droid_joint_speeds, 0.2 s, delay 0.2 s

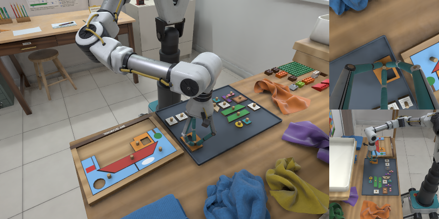R joints 53 44 -56 81 -118 89 -4, 567 -250 750, 0 0 -100, -84 -54 0, 11, tips 0 -12 199, 10 6 200, -11 6 199. Torso joints 350. Base. Camera 912 -582 1288, -66 39 -64, 52 86 -1

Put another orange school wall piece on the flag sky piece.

[0.01, 0.00, 0.00, 0.00, 0.00, 0.01, 0.00, 1.00, 0.000, 0.063, -0.021, -0.079, -0.043, -0.036, 0.075, -0.041, -0.033, 0.000, 0.000, 0.000, 0.00]
